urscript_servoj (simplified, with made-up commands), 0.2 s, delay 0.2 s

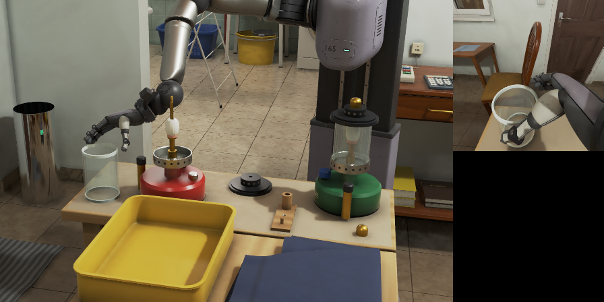R joints 107 51 28 86 30 54 8, 594 -424 132, 74 -4 -67, -4 -100 1, 81, tips 12 -17 99, 17 96 100, 3 97 101, -10 97 98. Torso joints 823. Base. Camera 1799 522 720, -83 -42 -37, -46 89 2
servoj([1.8655, 0.8950, 0.4941, 1.5093, 0.5210, 0.9376, 0.1344])
rq_move(0)
set_thumb([0.012, -0.017, 0.099])
set_index([0.017, 0.096, 0.100])
set_middle([0.003, 0.097, 0.101])
set_ring([-0.010, 0.097, 0.098])
set_torso([0.823])
set_base([0.000, 0.000, 0.0000])

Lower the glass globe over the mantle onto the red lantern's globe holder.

servoj([1.7564, 0.8083, 0.5267, 1.3538, 0.5571, 0.8723, 0.1501])
set_thumb([0.013, -0.018, 0.099])
set_index([0.017, 0.097, 0.100])
